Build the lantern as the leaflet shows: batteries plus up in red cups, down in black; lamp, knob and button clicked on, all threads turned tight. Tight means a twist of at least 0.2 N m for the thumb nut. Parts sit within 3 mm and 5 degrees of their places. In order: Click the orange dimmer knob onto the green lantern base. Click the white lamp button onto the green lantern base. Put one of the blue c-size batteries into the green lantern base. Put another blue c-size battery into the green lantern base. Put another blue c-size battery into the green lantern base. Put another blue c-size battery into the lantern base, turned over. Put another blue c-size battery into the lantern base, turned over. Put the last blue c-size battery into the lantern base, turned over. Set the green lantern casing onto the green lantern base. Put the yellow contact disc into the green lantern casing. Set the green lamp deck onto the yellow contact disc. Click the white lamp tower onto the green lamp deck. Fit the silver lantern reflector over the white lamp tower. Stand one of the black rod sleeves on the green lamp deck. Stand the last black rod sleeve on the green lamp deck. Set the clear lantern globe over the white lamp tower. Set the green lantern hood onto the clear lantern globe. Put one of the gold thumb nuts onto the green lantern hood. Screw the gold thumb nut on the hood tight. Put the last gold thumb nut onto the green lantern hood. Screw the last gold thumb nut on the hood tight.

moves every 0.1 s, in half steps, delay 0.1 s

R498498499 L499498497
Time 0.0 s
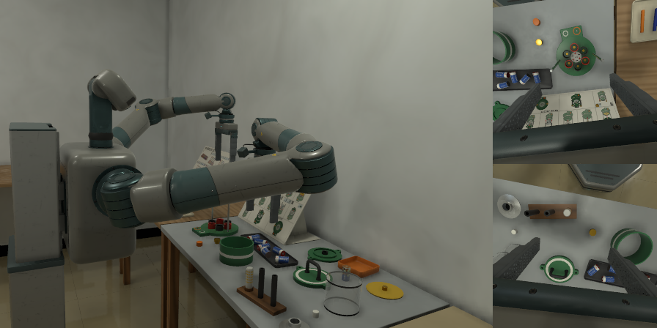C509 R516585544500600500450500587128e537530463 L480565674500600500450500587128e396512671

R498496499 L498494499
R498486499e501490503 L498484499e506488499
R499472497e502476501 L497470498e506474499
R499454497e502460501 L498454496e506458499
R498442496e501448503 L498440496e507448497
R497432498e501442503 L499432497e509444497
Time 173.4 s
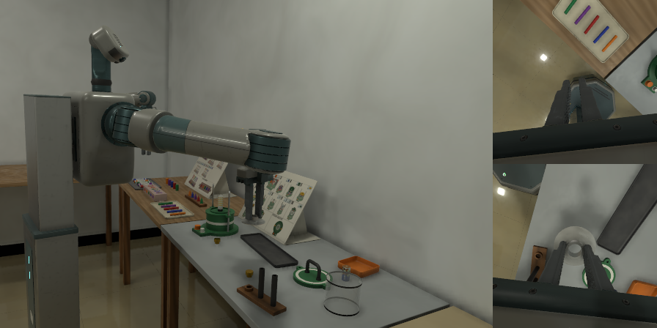C509 R510595574500600500574500567033e515527489 L382567719500600500598500481016e299513728

R455476630e546500649
R455476630
R457476630
R457476630
R457476630
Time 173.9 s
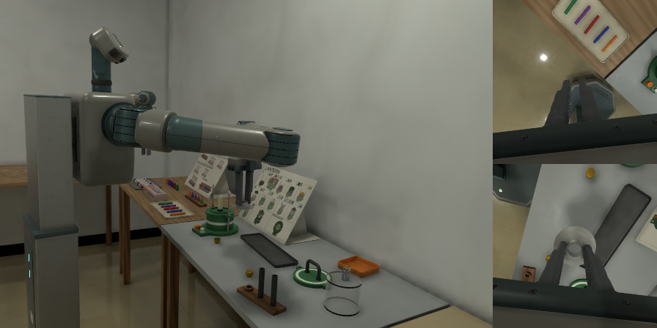C509 R501590601500600499574500567033e525526520 L382567719500600500598500481016e299513728

R455474630
R455474630e492488648
R455476630e487484640
R457478630
R457482630
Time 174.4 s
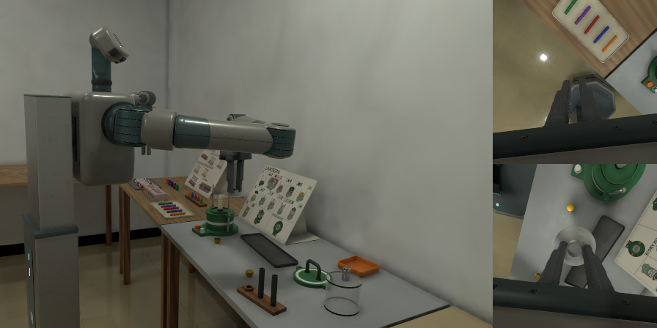C509 R492585629500600499574501567033e525525551 L382567719500600500598500481016e299513727

R457486630
R457492630
R457500630
R457508630
R460520624
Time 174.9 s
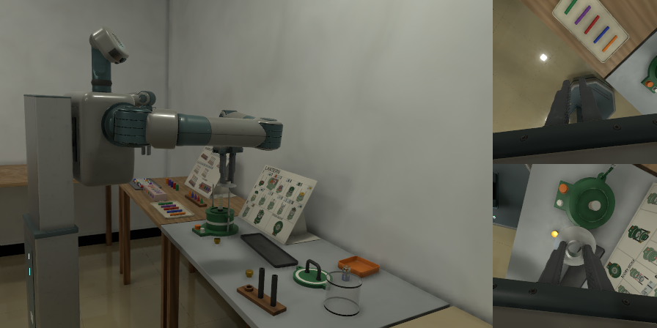C509 R483583656500600499574501567033e517523579 L382567719500600500598500481016e299513728

R469542593
R481564557
R493570524
R498560506
R500536498
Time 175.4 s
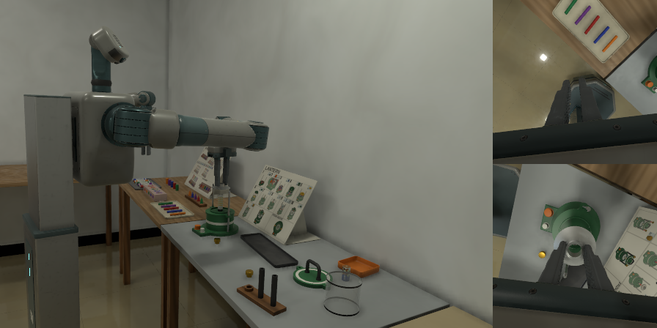C509 R477592674500600499574501567033e508527595 L382567719500600500598500481016e299513728

R498518496
hold
hold
hold
hold
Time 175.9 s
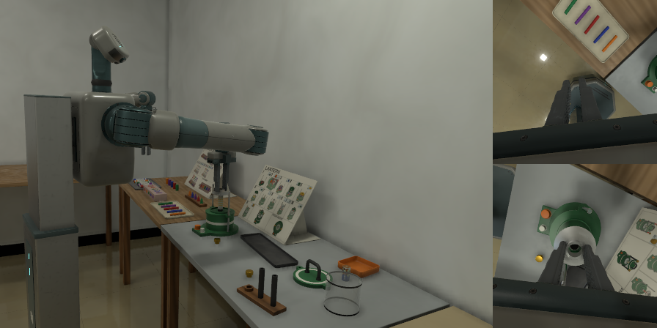C509 R477597674500600500574500568033e507530595 L382567719500600500598500481016e299513728

hold
hold
R502498494
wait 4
R498502498
R496508498
